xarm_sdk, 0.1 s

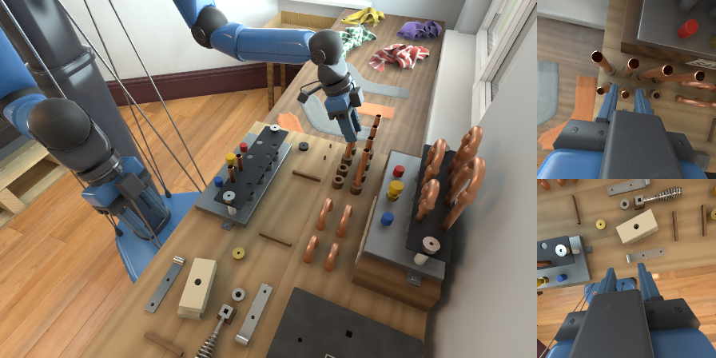R 388 -281 148, 38 0 -93, 0 -100 0, 40. L 666 156 112, 43 0 -90, 0 -100 0, 32. Base. Camera 736 -473 628, -30 59 -75, 91 42 -3
right.set_servo_cartesian([387.6, -281.1, 148.0, -180.0, -22.2, 0.1])
right.set_gripper_position(362)
left.set_servo_cartesian([665.6, 155.8, 112.5, -179.9, -25.2, -0.2])
left.set_gripper_position(286)
base.move(0.0, 0.0, 0.0)

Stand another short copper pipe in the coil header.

right.set_servo_cartesian([387.7, -281.1, 148.0, -180.0, -22.2, 0.1])
left.set_servo_cartesian([665.0, 155.2, 91.2, -180.2, -24.7, 0.4])
base.move(0.0, -0.2, 0.0)
